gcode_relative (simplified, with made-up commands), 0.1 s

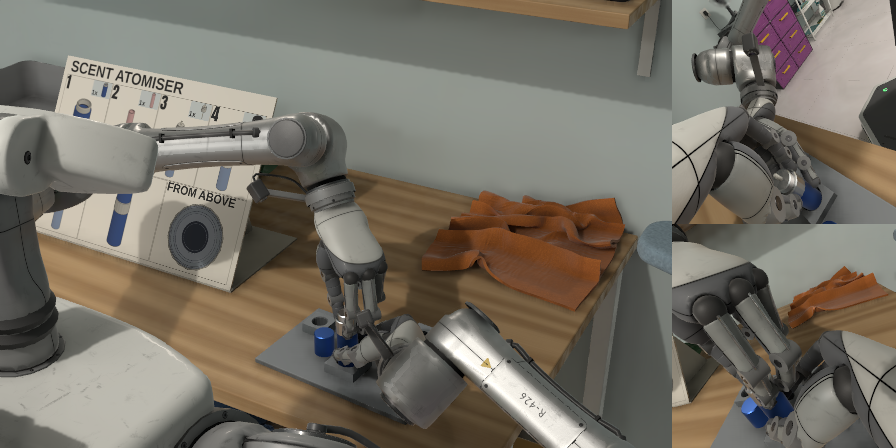R 569 0 45, 13 85 -51, 99 -15 0, 11, tips 15 31 134, 17 68 135, 7 48 67, -11 46 60. L 569 6 86, 1 0 -100, 49 87 0, 22, tips 15 -31 134, 26 -69 136, 7 -69 135, -11 -44 66. Camera -372 -554 816, 75 46 -47, 52 -86 -1

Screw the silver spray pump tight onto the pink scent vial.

T1 G91 G1 X0.0 Y0.0 Z0.0 A0.0 B0.0 C0.0 S0.0
T2 G91 G1 X-0.2 Y0.9 Z0.1 A0.4 B0.1 C-4.4 S20.5
T2 M100 (thumb) 0.0 4.0 0.0
T2 M100 (index) 0.0 -3.1 0.1
T2 M100 (middle) 0.0 -2.1 0.0
